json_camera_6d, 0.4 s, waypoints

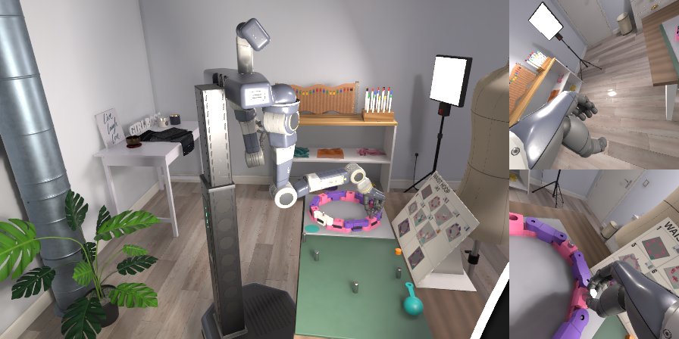R 507 181 1494, 4 92 38, 94 -17 30, 9, tips 14 35 124, 24 59 125, 6 60 125, -10 43 56, -22 42 51. L 77 -129 1983, 4 92 38, -90 20 -38, 49, tips 15 -15 124, 21 -79 125, 4 -79 125, -12 -79 122, -28 -81 109. Base. Camera 849, -4 -92 -38
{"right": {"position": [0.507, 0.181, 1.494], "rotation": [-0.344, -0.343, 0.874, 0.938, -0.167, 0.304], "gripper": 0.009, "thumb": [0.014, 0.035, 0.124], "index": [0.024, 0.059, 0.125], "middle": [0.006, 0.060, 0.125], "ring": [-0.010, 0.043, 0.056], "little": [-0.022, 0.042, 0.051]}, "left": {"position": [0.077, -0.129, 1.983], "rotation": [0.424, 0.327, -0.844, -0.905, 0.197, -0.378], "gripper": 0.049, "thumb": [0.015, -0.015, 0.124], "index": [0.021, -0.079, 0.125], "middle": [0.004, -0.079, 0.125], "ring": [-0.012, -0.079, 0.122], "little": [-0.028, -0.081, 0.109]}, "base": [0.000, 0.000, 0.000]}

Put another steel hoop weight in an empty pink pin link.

{"right": {"position": [0.507, 0.187, 1.497], "rotation": [-0.345, -0.342, 0.874, 0.938, -0.167, 0.304], "gripper": 0.000, "thumb": [0.015, 0.047, 0.121], "index": [0.023, 0.053, 0.123], "middle": [0.006, 0.054, 0.122], "ring": [-0.011, 0.043, 0.055], "little": [-0.022, 0.042, 0.051]}, "left": {"position": [0.077, -0.129, 1.983], "rotation": [0.424, 0.328, -0.844, -0.905, 0.197, -0.378], "gripper": 0.049, "thumb": [0.015, -0.015, 0.124], "index": [0.021, -0.079, 0.126], "middle": [0.004, -0.078, 0.125], "ring": [-0.012, -0.079, 0.122], "little": [-0.027, -0.081, 0.109]}, "base": [0.000, 0.000, 0.000]}
